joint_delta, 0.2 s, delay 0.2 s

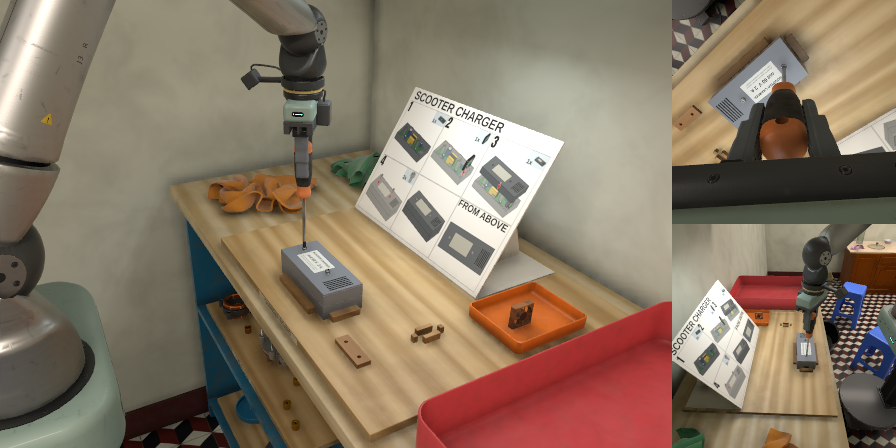R joints -17 25 10 98 -5 58 62, 507 215 1028, -1 0 -100, 56 83 0, 32. Torso joints 534. Camera 119 -633 1391, 42 79 -45, 88 -47 1

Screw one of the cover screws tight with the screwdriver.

R414495389509552488973490
